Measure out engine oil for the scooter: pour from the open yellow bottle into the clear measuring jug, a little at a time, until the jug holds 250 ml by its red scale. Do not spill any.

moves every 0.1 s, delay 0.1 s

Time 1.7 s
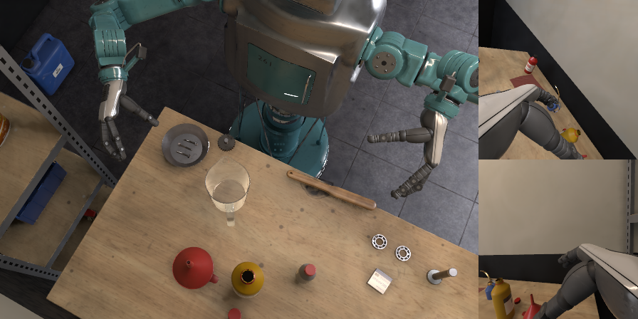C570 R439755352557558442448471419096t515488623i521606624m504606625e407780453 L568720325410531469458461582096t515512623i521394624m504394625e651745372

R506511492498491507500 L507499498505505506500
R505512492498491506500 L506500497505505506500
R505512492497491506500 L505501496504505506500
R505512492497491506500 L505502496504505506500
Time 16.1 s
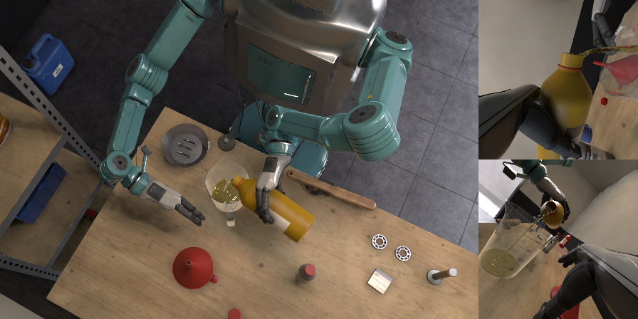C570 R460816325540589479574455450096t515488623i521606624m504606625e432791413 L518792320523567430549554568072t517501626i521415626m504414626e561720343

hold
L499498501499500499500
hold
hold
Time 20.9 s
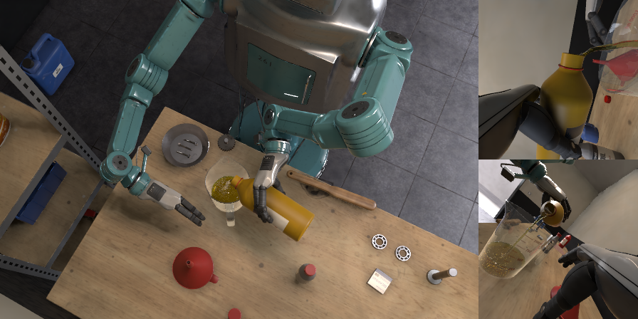C570 R460816325540589479574455450096t515488623i521606624m504606625e432791413 L518791320527562427553554565072t517501626i521415626m504414626e558720345

hold
L500499501
hold
L500499501501500500500
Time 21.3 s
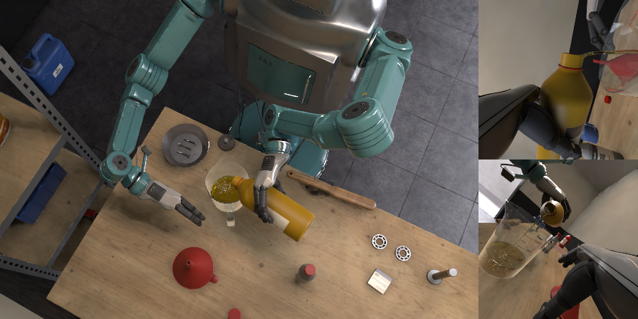C570 R460816325540589479574455450096t515488623i521606624m504606625e432791413 L518791320527562426553554565072t517501626i521415626m504414626e558720345

hold
hold
hold
hold
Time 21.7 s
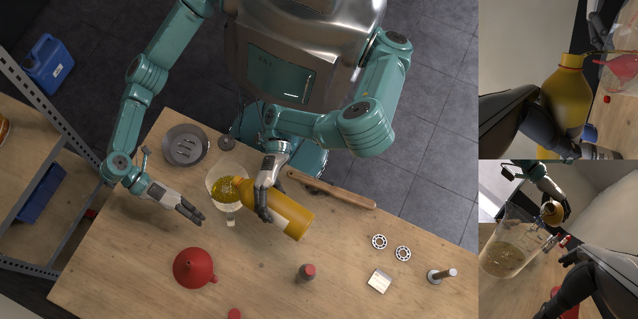C570 R460816325540589479574455450096t515488623i521606624m504606625e432791413 L518791320527563427553554566072t517501626i521415626m504414626e558720345

hold
L500500500500500501500
hold
L500500500501500501500
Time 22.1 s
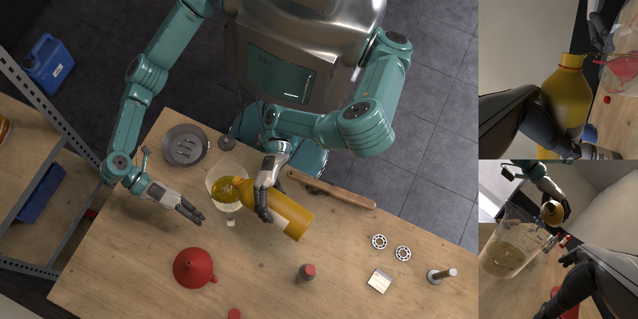C570 R460816325540589479574455450096t515488623i521606624m504606625e432791413 L518791320527563427552554566072t517501626i521415626m504414626e558720345

L501501500504500505500
L501504500507500509500
L502506500508500511500
L501505500508500511500
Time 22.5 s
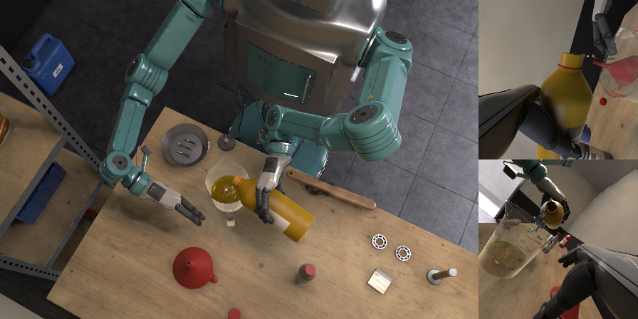C570 R460816325540589479574455450096t515488623i521606624m504606625e432791413 L518793320521570432547554569072t517501626i521415626m504414626e562720343

L500504500507500510500
L500503500505500508500
L500501500503500505500
L500500501501499502500
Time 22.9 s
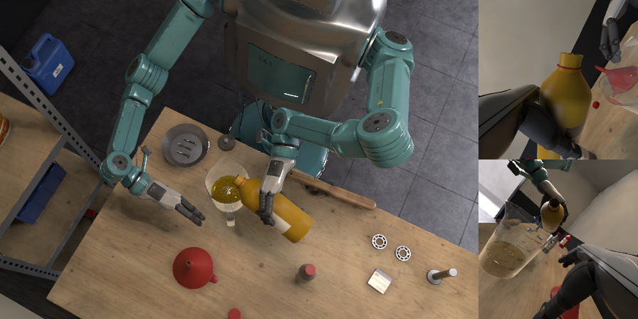C570 R460816325540589479574455450096t515488623i521606624m504606625e432791413 L518795320510578438540554574072t517501626i521415626m504414626e568722340

L500499501500499501500
hold
L500499500
hold
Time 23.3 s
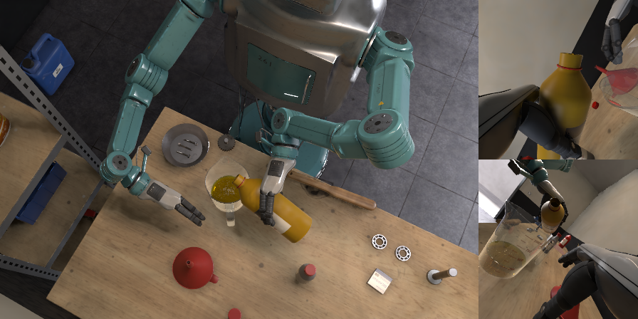C570 R460816325540589479574455450096t515488623i521606624m504606625e432791413 L518795320510578439538554575072t517501626i521415626m504414626e569723340

hold
R500498500 L500499501500500501500
R499497500 L500499502500499504500
R498494501 L499499503501497507500
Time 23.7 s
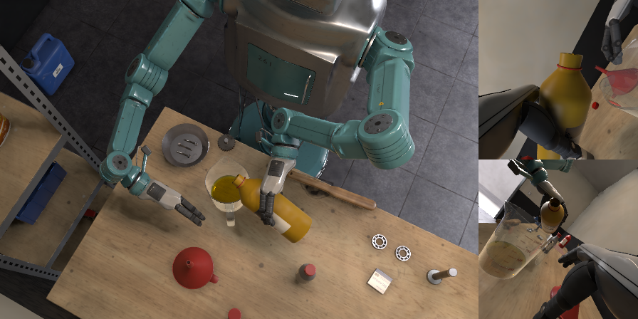C570 R460816325540589479574455450096t515488623i521606624m504606625e432791413 L517795320509579439537554575072t517501626i521415626m504414626e569723340

R497492502 L499499504501496509500
R496489502 L499499504502496512500
R496487501 L499499504502495515500
R496486501 L498500500502494516500
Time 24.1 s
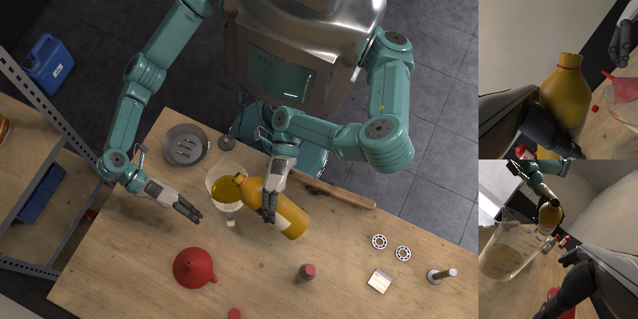C570 R458812325540589479574455450096t515488623i521606624m504606625e431790413 L517796322499581441524557578072t517501626i521415626m504414626e570725338

R496486502 L497500496503493516500
R495485502 L495501490503492515500
R495485502 L494501485503492515500
R496486502 L494502480503492514500
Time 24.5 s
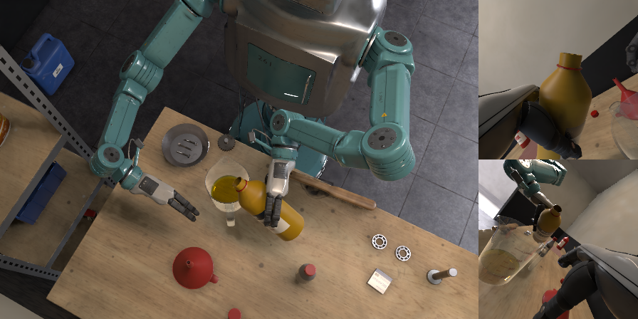C570 R456806326540589479574455450096t515488623i521606624m504606625e429788413 L514796319486581443501557582072t517501626i521415626m504414626e572730336

R496487502 L494502477504492514500
R496488501 L493501475504491514500
R497490501 L493502475504491514500
R498494501 L493502475504491515500
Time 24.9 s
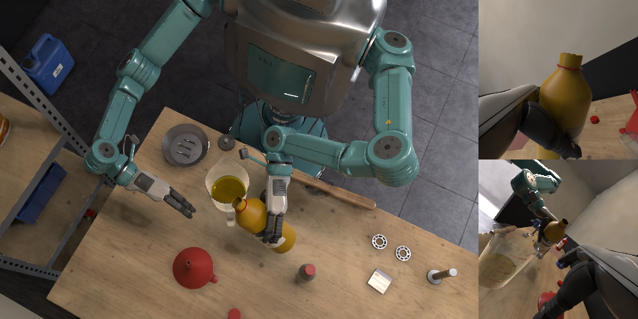C570 R455800326540589479574455450096t515488623i521606624m504606625e428785413 L511797309476581446478550584072t517501626i521415626m504414626e575735334

R499496501 L493502475504491515500
R499498500 L493502475504492514500
L493502475503492514500
L493502476503491515500
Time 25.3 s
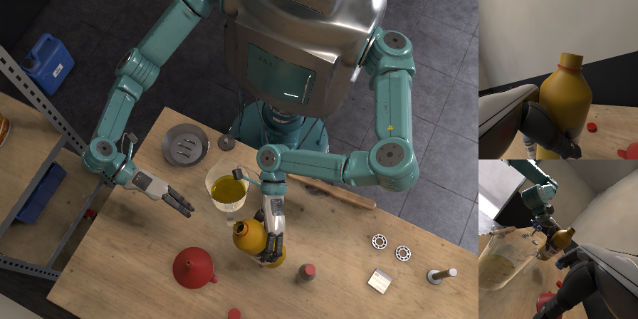C570 R454799327540589479574455450096t515488623i521606624m504606625e427784413 L508799298466577447458538582072t516501626i521415626m504414626e578741333

L493502476504491515500
L493502476504491514500
L493503476504491514500
L494506478504492513500
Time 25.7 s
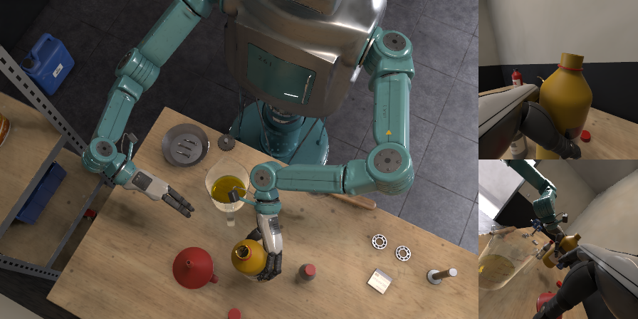C570 R454799327540589479574455450096t515488623i521606624m504606625e427784413 L504800287457572446440522577072t516501626i521415626m504413626e577746332

L495510481503493512500t502474501i500520498m500511498
L496516485502495509500
L497521490501497506500
L498523494501498504500
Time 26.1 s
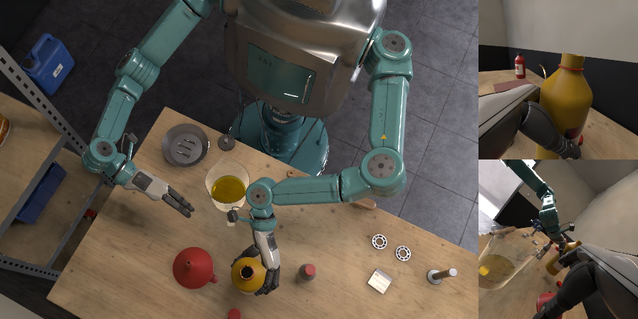C570 R454799327540589479574455450096t515488623i521606624m504606625e427784413 L502806279451567444430508571072t516500626i521415626m504413626e575752332

L499522498
L500517500
L500511501
L501506501
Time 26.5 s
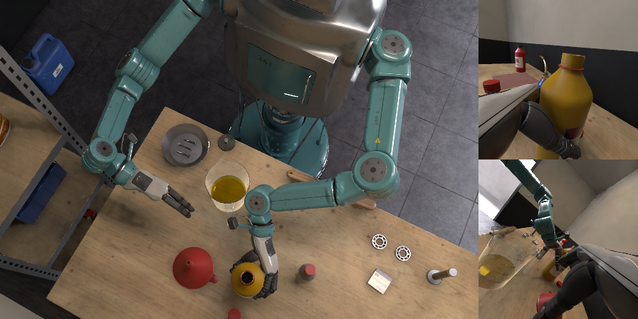C570 R454799327540589479574455450096t515488623i521606624m504606625e427784413 L502815278450566444429506571072t516500626i521415626m504413626e573758332

L501503501
Lt503474501
L500500500
hold
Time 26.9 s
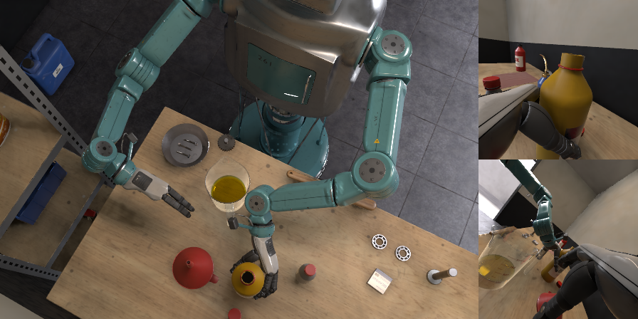C570 R454799327540589479574455450096t515488623i521606624m504606625e427784413 L502816278450566444429506571072t516500626i521415626m504413626e573759332

hold
L500501500t502481501i499515499m500508499
Lt501494501i500505500m500503500
Lt500501500i500499500m500499500
